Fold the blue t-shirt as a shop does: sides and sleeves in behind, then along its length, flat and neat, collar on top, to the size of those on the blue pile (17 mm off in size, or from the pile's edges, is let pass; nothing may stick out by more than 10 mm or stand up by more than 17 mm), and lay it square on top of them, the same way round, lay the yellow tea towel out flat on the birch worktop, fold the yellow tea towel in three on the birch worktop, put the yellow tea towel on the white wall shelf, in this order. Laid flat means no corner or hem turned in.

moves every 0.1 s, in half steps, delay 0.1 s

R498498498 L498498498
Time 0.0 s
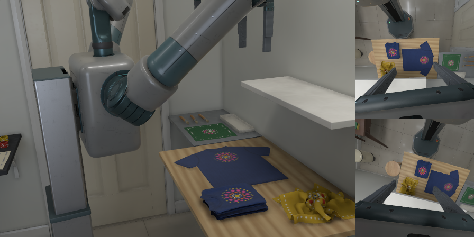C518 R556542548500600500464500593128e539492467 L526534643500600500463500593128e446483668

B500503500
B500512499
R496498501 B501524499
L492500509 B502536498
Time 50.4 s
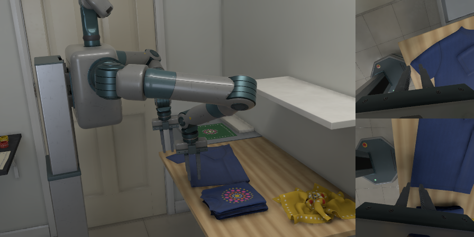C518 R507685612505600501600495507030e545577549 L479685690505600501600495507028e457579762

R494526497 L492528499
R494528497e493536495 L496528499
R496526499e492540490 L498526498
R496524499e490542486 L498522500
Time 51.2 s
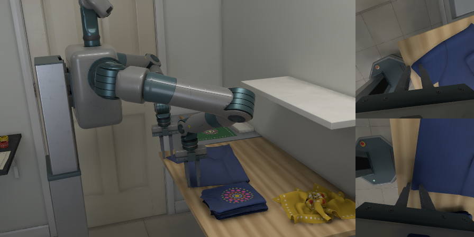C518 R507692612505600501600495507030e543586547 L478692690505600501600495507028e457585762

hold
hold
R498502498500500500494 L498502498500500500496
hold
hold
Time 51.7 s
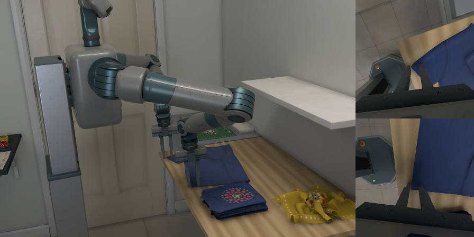C518 R507692612506600501600494507024e543586547 L478692690505600501600495507024e457585762

L496502499500500500497
hold
L496502499
hold
R496502497500500500496 L496502499500500502497
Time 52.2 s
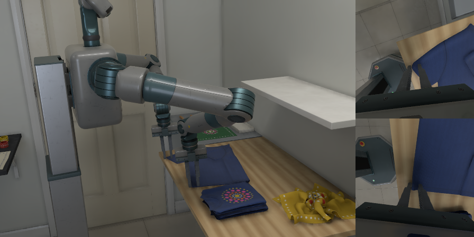C518 R507692612506600501600494507024e543586547 L478692690506600501600494507022e456585762

L496502499500500502496
hold
R496504499
R496504499500500502496 L496502499500500500497
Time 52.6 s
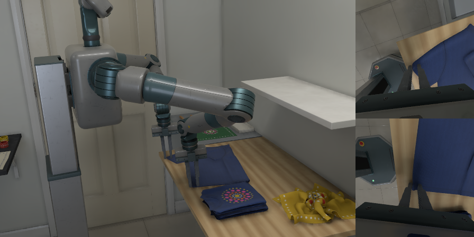C518 R507692612506600501600494507020e543587547 L478692690506600501600494507018e456585762

hold
hold
hold
R496504497500500500496 L496502499500500502497
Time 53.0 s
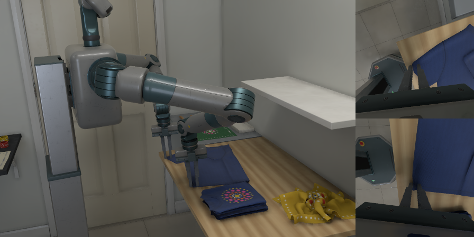C518 R507692612506600501600494507017e543586547 L478692690506600501600494507015e456585762

hold
hold
R494504497500500502500
R494504497500500502493 L496502499500500500494
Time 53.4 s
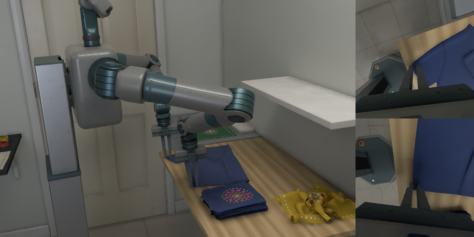C518 R507692612506600501600494507013e543587547 L478692690506600500600494507013e456585762

R496504497500500502493 L496502499500500500494
L496504499500500500495
hold
hold
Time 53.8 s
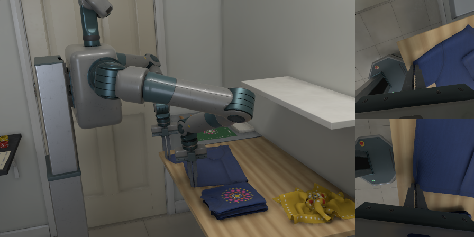C518 R507692612506600501600494507004e543586547 L478692690506600500600494507002e456585762

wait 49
R491498496 L492496497
R487490494 L489490496
R477484490500500502500 L479482490500500502500
R472480487500500502495 L472478487
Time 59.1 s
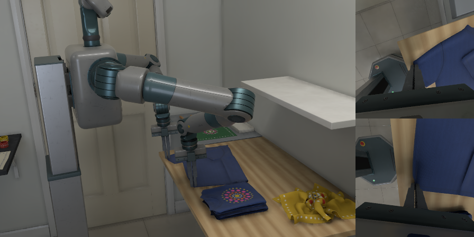C518 R506692612505600501600495507004e543587547 L477692689506600500600494507002e456585762

R462484483499500504500 L462482483501500504500
R457490482 L459490480
R453496479499500504500 L453498479501500506500
R451500477499500504500e496514497 L451500479
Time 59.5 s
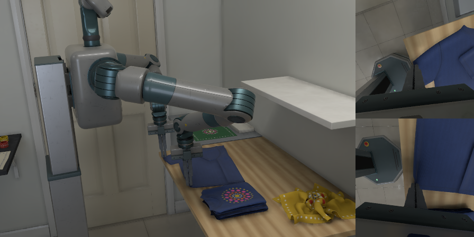C518 R501689609504600501600496507002e543587546 L472689687504600500600496508002e456585762

R451500477499500504500e496514497 L451500479499500504500
R453500479499500504500e496516499 L453498479499502504500
R457500482499500504500e496516497 L457500480
R462500483e496516497 L462498483499500504500
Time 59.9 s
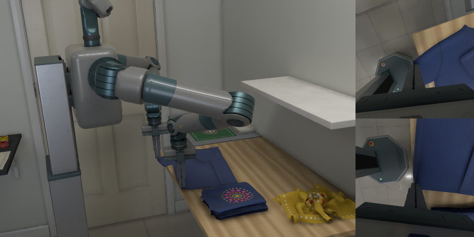C518 R493689606502600500600498507002e542590546 L464689684502600500600498507002e456589761

R470498486e498510500 L470500486
R477498490500500502500 L477498490
R487496495499500504500 L487492495500500502500
R494494497 L494484497501500504500
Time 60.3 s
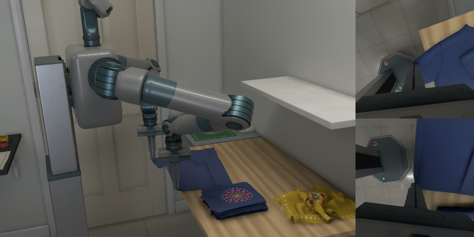C518 R488689604501600500600499507002e541592546 L459689681500600500600500507002e456591760

R498492500501500506500 L500476498501500506500
R502490498501500506500 L504470499501500508500
R502486498501500508500 L508464499499500508500e516456501
R504484499500500510500 L514458501498500510500
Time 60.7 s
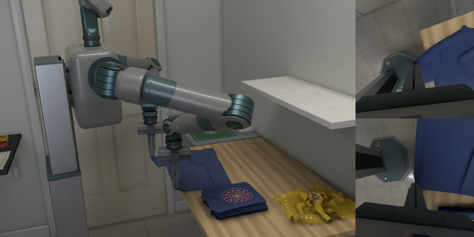C518 R487688603498600500600502507002e541591544 L459686681497600500600503507002e457589760

R506482499498500510500 L518454499498500510500
R508484499498500512500 L526450501500500512500
R512482500498500512500 L535448500500500512500
R514482501499500514500 L544448502499500514500
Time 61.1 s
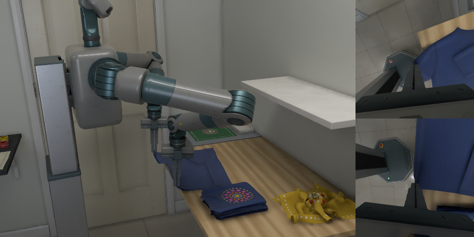C518 R489686603492600500599508507002e542587542 L462679681492600499599508507002e460580760

R518482499499500514500 L552450504499500514500
R522482502499500514500 L560450505499500516500
R524484502499500516500e502462488 L570454505497500516500
R526484503499500516500 L580458505497500516500
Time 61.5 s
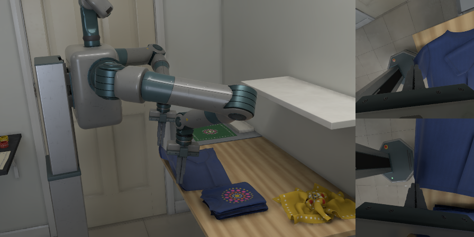C518 R491683603485599499599515507002e542581538 L469672682485599499599515507002e464570758

R528486503499500516500 L588466506499500514500
R530488502499500516500 L592472507499500516500
R530492502499500516500 L597480506499500516500
R532496502499500516500 L599490506499500516500e546500458
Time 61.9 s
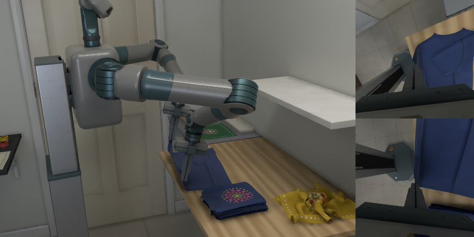C518 R496681604476597498597524507002e542576536 L483665683476597498597524507002e469565754

R530500502499500516500 L597502506499500516500e552512449
R530502502499500518500 L594510507499500514500e553520445
R526506501499500516500 L588520508499500514500e551532442
R524508502499500516500 L584526507499500514500e550536440
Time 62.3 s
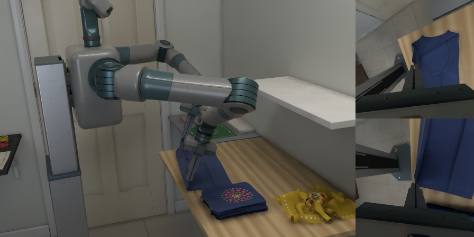C518 R502681604465594498594535507002e542575534 L502664684465593497593536507002e477566747

R520512502499500516500 L574536506499500514500e551544434
R518514501499500516500 L566540506499500514500
R516514501499500514500 L554544504500500512500
R512514502499500514500 L546546504500500512500
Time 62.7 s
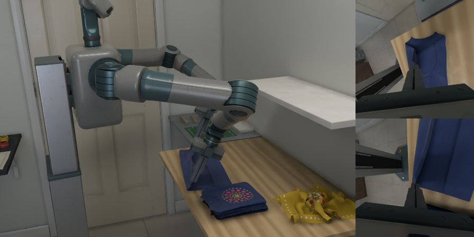C518 R506683604456590497590544506002e542577534 L515669685456590497589544507002e485572736

R508514501498500512500 L536546505500500512500
R506514501498500512500 L528546503500500510500
R504514503498500510500 L520544502500502510500
R502514500500500510500 L512542500501502508500
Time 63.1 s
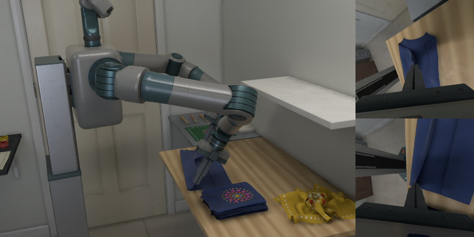C518 R508685605450586497586551506002e542581535 L523677686449586496586551507002e490581727

R500512500501500508500 L508538501501500508500
R498512500501500508500 L504534503501500506500
R500508500499500506500 L502528500499500506500
R498508500499500506500 L500522502
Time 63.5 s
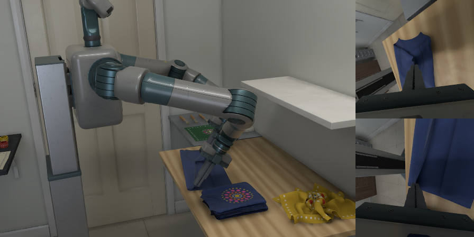C518 R509688605445583497583555506002e541584536 L525684686445583496583556506002e492589719

L498514500500500502500
hold
hold
L496498501
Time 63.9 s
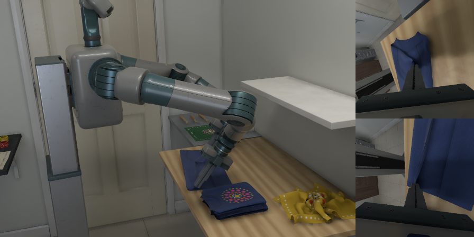C518 R509689605443582497582557506002e541586536 L525687686443582496582557506002e493592716

hold
R498498502
hold
L498498502
